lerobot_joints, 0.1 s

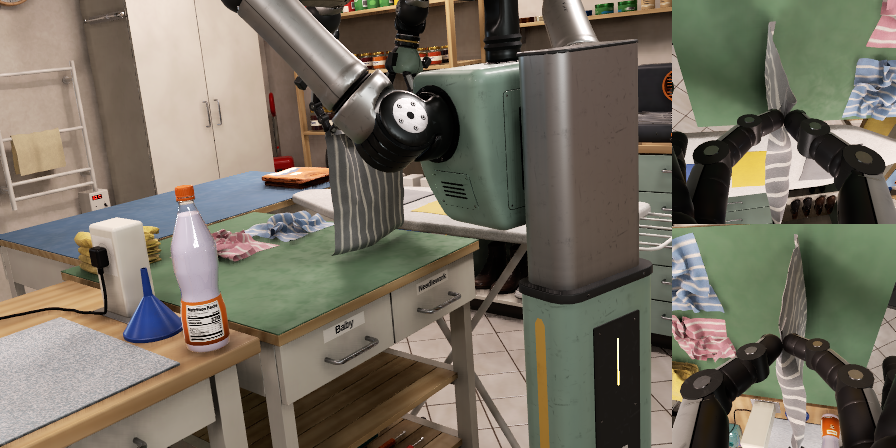R joints 143 29 -116 97 -71 41 -36, 541 -118 1185, 15 19 -97, -95 -26 -20, 0, tips 0 -10 145, 23 84 142, 0 7 147, -23 84 142. L joints 149 31 -113 113 -71 39 7, 474 116 1181, 21 -9 -97, 95 25 18, 0, tips 0 9 146, 23 -83 143, 0 -8 148, -23 -83 143. Torso joints 685. Base. Camera -897 942 1347, 84 -50 -24, -53 -84 -10
{"right_j1.pos": 142.8, "right_j2.pos": 28.7, "right_j3.pos": -116.1, "right_j4.pos": 96.7, "right_j5.pos": -70.8, "right_j6.pos": 41.5, "right_j7.pos": -36.0, "right_grip.pos": 0, "right_thumb_x.pos": 0.0, "right_thumb_y.pos": -10.4, "right_thumb_z.pos": 145.4, "right_index_x.pos": 23.0, "right_index_y.pos": 84.1, "right_index_z.pos": 141.9, "right_middle_x.pos": 0.0, "right_middle_y.pos": 6.6, "right_middle_z.pos": 147.4, "right_ring_x.pos": -23.0, "right_ring_y.pos": 84.4, "right_ring_z.pos": 142.2, "left_j1.pos": 149.4, "left_j2.pos": 30.7, "left_j3.pos": -113.4, "left_j4.pos": 112.8, "left_j5.pos": -71.0, "left_j6.pos": 38.6, "left_j7.pos": 6.5, "left_grip.pos": 0, "left_thumb_x.pos": 0.0, "left_thumb_y.pos": 9.5, "left_thumb_z.pos": 145.7, "left_index_x.pos": 23.0, "left_index_y.pos": -83.1, "left_index_z.pos": 142.6, "left_middle_x.pos": 0.0, "left_middle_y.pos": -7.6, "left_middle_z.pos": 147.7, "left_ring_x.pos": -23.0, "left_ring_y.pos": -82.9, "left_ring_z.pos": 142.7, "t1.pos": 685.0, "forward.pos": 0.0, "left.pos": 0.0, "turn_left.pos": 0.0}

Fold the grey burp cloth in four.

{"right_j1.pos": 146.1, "right_j2.pos": 30.7, "right_j3.pos": -116.1, "right_j4.pos": 101.1, "right_j5.pos": -71.9, "right_j6.pos": 43.9, "right_j7.pos": -34.3, "right_grip.pos": 0, "right_thumb_x.pos": 0.0, "right_thumb_y.pos": -4.2, "right_thumb_z.pos": 143.1, "right_index_x.pos": 23.0, "right_index_y.pos": 84.7, "right_index_z.pos": 141.8, "right_middle_x.pos": 0.0, "right_middle_y.pos": -3.4, "right_middle_z.pos": 143.4, "right_ring_x.pos": -23.0, "right_ring_y.pos": 84.4, "right_ring_z.pos": 142.3, "left_j1.pos": 151.0, "left_j2.pos": 31.5, "left_j3.pos": -110.4, "left_j4.pos": 115.8, "left_j5.pos": -72.0, "left_j6.pos": 41.5, "left_j7.pos": 9.9, "left_grip.pos": 0, "left_thumb_x.pos": 0.0, "left_thumb_y.pos": 2.3, "left_thumb_z.pos": 142.7, "left_index_x.pos": 23.0, "left_index_y.pos": -84.1, "left_index_z.pos": 141.6, "left_middle_x.pos": 0.0, "left_middle_y.pos": 3.5, "left_middle_z.pos": 142.8, "left_ring_x.pos": -23.0, "left_ring_y.pos": -83.4, "left_ring_z.pos": 142.4, "t1.pos": 684.8, "forward.pos": 0.0, "left.pos": -0.1, "turn_left.pos": 0.0}
